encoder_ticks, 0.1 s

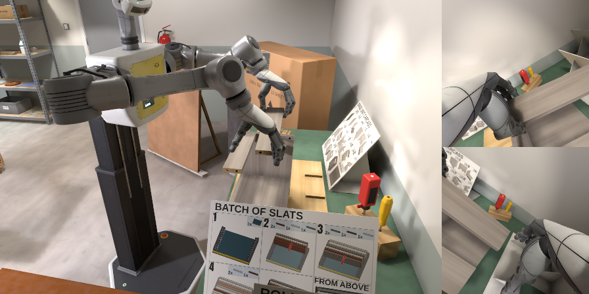R joints 81 77 -70 113 82 -69 48, 650 -304 1108, -17 1 -98, 97 17 -17, 104, tips 9 -10 133, 24 109 136, 6 112 136, -11 113 131. L joints 80 33 -59 114 51 -101 99, 637 -37 1125, 3 -16 -99, -99 -15 -1, 53, tips 13 -14 134, 26 -84 136, 6 -84 135, -11 -84 131. Torso joints 855. Base. Camera 872 -1028 1509, -36 81 -45, 92 39 -3
2971,2922,1252,3332,2984,1262,2597,104,9,-10,133,24,109,136,6,112,136,-11,113,131,2953,2424,1382,3342,2627,904,3170,53,13,-14,134,26,-84,136,6,-84,135,-11,-84,131,855,0,0,2048

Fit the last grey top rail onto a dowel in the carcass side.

2977,2907,1249,3325,2980,1255,2602,103,8,-10,134,25,112,135,6,113,136,-11,113,131,2944,2434,1386,3343,2626,914,3164,39,19,-70,113,22,-51,126,5,-64,129,-11,-75,129,855,-3,-4,2035
